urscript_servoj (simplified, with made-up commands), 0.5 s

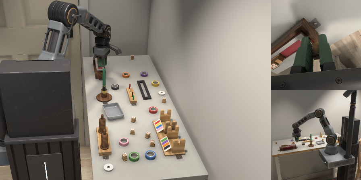R joints 35 20 105 0 55 81, 415 -253 956, 0 0 -100, -89 45 0, 14. Torso joints 462. Base. Camera -1121 -161 1729, 84 -15 -52, -15 -99 5
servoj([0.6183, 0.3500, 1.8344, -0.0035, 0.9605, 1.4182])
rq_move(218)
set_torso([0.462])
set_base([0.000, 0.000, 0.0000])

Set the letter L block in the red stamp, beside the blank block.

servoj([0.5404, 0.4750, 1.6354, 0.0039, 1.0263, 2.1880])
rq_move(255)
